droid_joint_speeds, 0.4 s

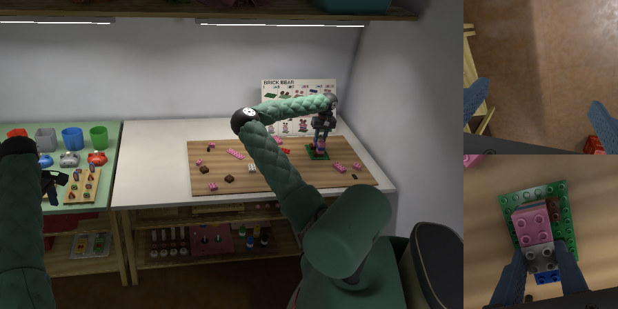R joints 107 48 83 89 -102 -84 -63, 60 -1038 90, -2 0 -100, 96 28 -2, 31. L joints 113 15 -93 71 110 -99 57, 865 -51 326, 0 0 -100, 0 100 0, 110. Torso joints 453. Base. Camera 268 564 1071, 12 -81 -58, -98 -18 6

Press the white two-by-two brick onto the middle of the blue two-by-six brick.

[-0.01, 0.01, 0.03, -0.01, 0.01, 0.02, 0.00, 1.00, 0.00, -0.01, 0.00, -0.01, 0.00, 0.00, 0.00, 0.00, -0.001, 0.000, 0.000, 0.000]
